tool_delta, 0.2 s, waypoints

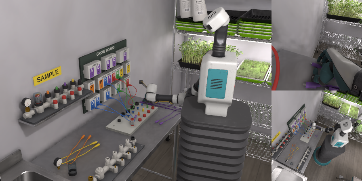R 76 979 2028, -43 86 27, 53 0 85, 14, tips 18 27 106, 17 68 108, 6 44 75, -10 40 66, -21 39 59. Base. Camera 975, 0 40 92, 100 0 0

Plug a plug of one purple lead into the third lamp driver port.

R498500502500500500496t500504500i501495500m500500500r500500500l500500500 B500500500
